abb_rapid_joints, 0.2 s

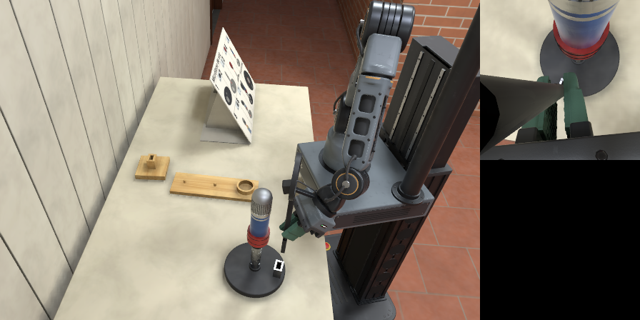R joints -61 12 135 -74 37 125, 333 275 1013, 65 -1 -76, -1 -100 0, 11. Torso joints 556. Base. Camera 596 815 1753, -18 -73 -66, -98 21 4
MoveAbsJ [-61.3,12.0,134.8,-74.0,36.5,125.3], vmax, fine, tool0;
g_MoveTo 11.0;
Set_torso [555.6];
Set_base [0.0,0.0,0.0];

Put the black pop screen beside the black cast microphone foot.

MoveAbsJ [-61.4,19.2,135.3,-83.9,35.4,138.2], vmax, fine, tool0;
g_MoveTo 0.0;
Set_base [0.1,0.0,0.0];
